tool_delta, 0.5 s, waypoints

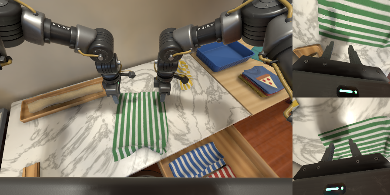R 78 536 396, 0 100 -1, -1 -1 -100, 46. L -142 535 388, 0 100 0, -1 0 -100, 46. Base. Head 0 54. Camera 1463, 0 81 58, 100 0 0

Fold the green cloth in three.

R509416561501500495500 L503420562501500506500 B500500500 E501500
